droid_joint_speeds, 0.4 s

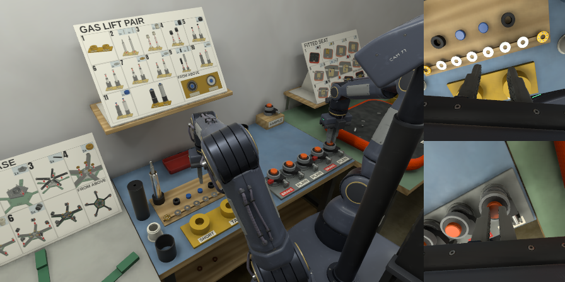R joints -11 -3 -43 109 -21 64 5, 297 -438 841, 0 0 -100, -50 -87 0, 12. L joints -25 21 -5 97 -18 71 -1, 431 126 873, 0 0 -100, -48 -88 0, 38. Torso joints 333. Base. Camera -136 539 1507, 65 -51 -56, -63 -77 -4

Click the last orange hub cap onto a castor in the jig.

[0.00, 0.00, 0.00, 0.00, 0.00, 0.00, -0.01, 0.68, 0.00, 0.00, 0.00, 0.00, 0.00, 0.00, 0.00, 0.65, 0.001, 0.000, 0.000, 0.000]
